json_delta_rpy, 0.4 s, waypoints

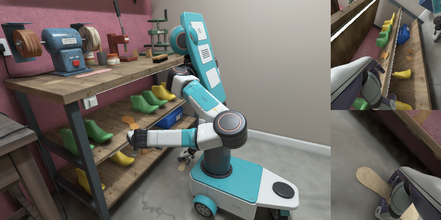R 310 -151 -3, -1 0 -100, 98 19 -1, 23, tips 17 19 106, 16 78 104, 7 36 86, -8 31 78, -18 32 70. L 303 377 511, 48 3 -88, -57 77 -28, 38, tips 15 -9 115, 15 -87 116, 6 -36 87, -9 -31 78, -18 -33 70. Camera -234 876 1021, 51 -76 -41, -84 -54 -6

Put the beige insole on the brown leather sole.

{"right": {"position": {"x": 3.4, "y": 2.6, "z": -0.3}, "rotation": {"roll": 0.1, "pitch": -0.4, "yaw": 0.0}, "grip": 0.07, "thumb": {"thumb_x": 0.0, "thumb_y": 10.1, "thumb_z": -2.0}, "index": {"index_x": 1.0, "index_y": -9.0, "index_z": -2.0}, "middle": {"middle_x": 0.0, "middle_y": -3.5, "middle_z": -7.0}, "ring": {"ring_x": 0.1, "ring_y": -1.8, "ring_z": -6.8}, "little": {"little_x": 2.4, "little_y": -0.8, "little_z": -7.1}}, "left": {"position": {"x": 0.4, "y": -0.3, "z": 0.1}, "thumb": {"thumb_x": 0.0, "thumb_y": 0.3, "thumb_z": 0.2}, "middle": {"middle_x": -0.3, "middle_y": 0.4, "middle_z": 0.2}, "ring": {"ring_x": -0.1, "ring_y": 0.5, "ring_z": -0.9}, "little": {"little_x": 0.2, "little_y": -0.4, "little_z": 0.3}}}
